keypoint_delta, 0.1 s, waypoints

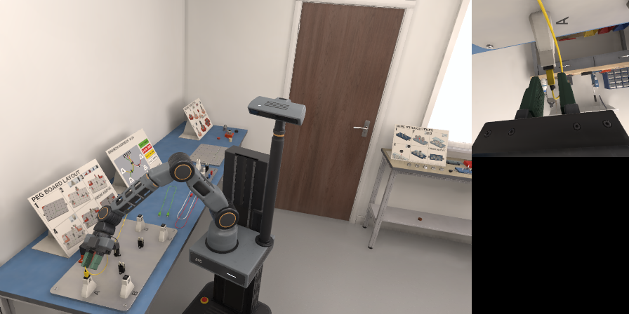R -475 870 889, -17 64 -75, 98 0 -22, 24. Base. Camera 987, 3 41 91, 100 -7 0

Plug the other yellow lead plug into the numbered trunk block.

R512447530485513523484522521 B500500500
